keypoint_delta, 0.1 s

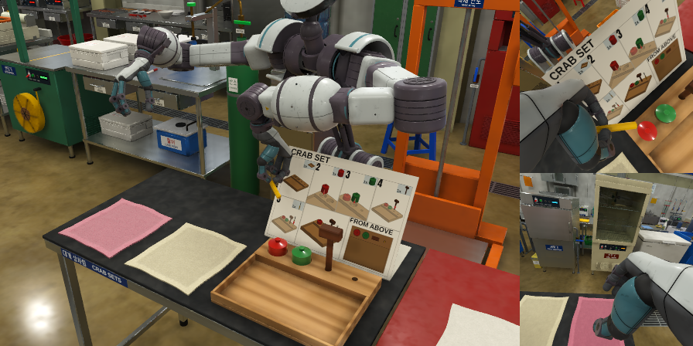R -400 497 1480, 20 91 -37, -77 -9 -63, 58, tips 21 19 153, 30 97 155, 5 98 155. L 24 659 1257, -24 91 -32, -67 -40 -62, 0, tips 24 -43 133, 27 -71 135, 9 -55 82. Base. Camera 1695, 0 45 90, 100 1 0

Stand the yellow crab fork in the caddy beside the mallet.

R500500500497501497504502503t500500500i500500500m500501500 L531490448491497502486498506t501497499i500504499m500500500 B500500500
